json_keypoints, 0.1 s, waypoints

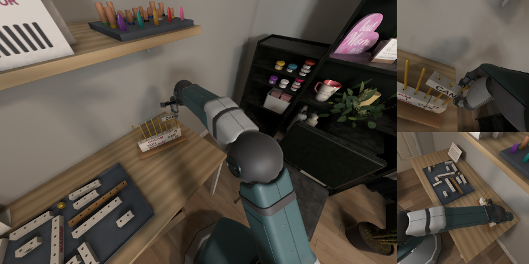R 378 638 965, -7 8 -99, 59 81 2, 20, tips 14 28 125, 24 62 125, 6 64 126. Base. Head 35 49. Camera 3 218 1437, 54 38 -75, 58 -81 0
{"arm": {"points": [386.3, 628.5, 1084.1, 365.7, 621.9, 964.3, 389.5, 654.7, 965.3], "thumb": [14.4, 27.7, 124.5], "index": [23.6, 62.1, 124.9], "middle": [6.4, 64.3, 126.0]}, "base": [0.0, 0.0, 0.000], "head": [0.619, 0.848]}

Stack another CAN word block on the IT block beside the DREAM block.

{"arm": {"points": [397.0, 619.4, 1071.2, 372.2, 627.1, 953.4, 389.4, 645.5, 953.7], "thumb": [15.6, 36.0, 122.5], "index": [23.0, 60.8, 124.7], "middle": [6.0, 58.9, 124.1]}, "base": [0.0, 0.0, -0.001], "head": [0.623, 0.849]}
